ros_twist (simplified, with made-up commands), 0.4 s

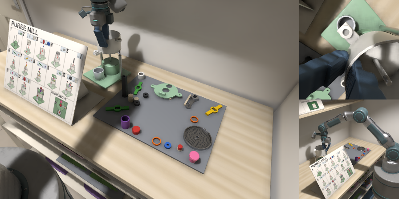R 637 227 181, 0 -1 -100, 92 40 0, 4. Base. Camera 113 -322 546, 64 36 -68, 54 -84 6

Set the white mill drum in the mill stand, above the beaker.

twist: {linear: {x: -0.001, y: 0.002, z: -0.093}, angular: {x: 0.00, y: 0.00, z: 0.00}}
gripper: {position: 0.000}
cmd_vel: {linear: {x: 0.000, y: 0.000}, angular: {z: 0.000}}
